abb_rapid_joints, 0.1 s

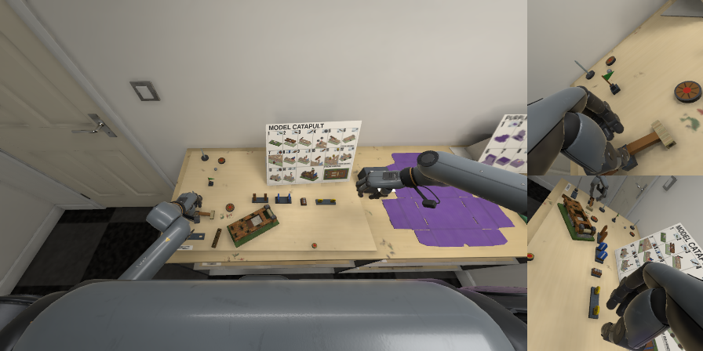R joints 7 92 -34 106 124 -42 -72, 432 -391 183, 1 0 -100, 42 91 0, 19, tips 17 29 124, 25 64 125, 6 65 125, -13 40 67. L joints -21 37 -24 112 2 -45 38, 422 286 70, 0 0 -100, -100 -1 0, 21, tips 16 -28 124, 25 -66 125, 6 -66 125, -13 -40 66. Torso joints 871. Base. Head 0 56. Camera 121 0 774, 56 0 -83, 0 -100 0
T_ROB_R: MoveAbsJ [6.8,92.0,-34.2,106.2,123.7,-42.1,-71.6], vmax, fine, tool0;
T_ROB_R: g_MoveTo 18.8;
T_ROB_R: Set_thumb [16.9,29.4,123.5];
T_ROB_R: Set_index [25.1,64.4,124.7];
T_ROB_R: Set_middle [5.6,65.1,124.8];
T_ROB_R: Set_ring [-13.1,40.3,66.6];
T_ROB_L: MoveAbsJ [-21.0,37.2,-23.6,112.0,1.5,-44.7,38.0], vmax, fine, tool0;
T_ROB_L: g_MoveTo 21.4;
T_ROB_L: Set_thumb [16.3,-27.9,123.9];
T_ROB_L: Set_index [25.2,-65.7,125.3];
T_ROB_L: Set_middle [5.6,-66.0,125.0];
T_ROB_L: Set_ring [-13.1,-39.9,66.4];
Set_torso [870.8];
Set_base [0.0,0.0,0.0];
Set_head [-0.1,55.9];

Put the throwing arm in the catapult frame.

T_ROB_R: g_MoveTo 18.5;
T_ROB_R: Set_thumb [17.0,29.3,123.5];
T_ROB_R: Set_index [24.8,64.1,124.7];
T_ROB_R: Set_middle [5.6,65.2,125.1];
T_ROB_R: Set_ring [-13.3,40.3,66.3];
T_ROB_L: MoveAbsJ [-21.2,35.0,-24.0,108.9,-1.0,-42.2,38.5], vmax, fine, tool0;
T_ROB_L: g_MoveTo 21.2;
T_ROB_L: Set_thumb [16.4,-27.9,123.9];
T_ROB_L: Set_index [25.6,-65.0,125.3];
T_ROB_L: Set_ring [-13.2,-39.9,66.1];
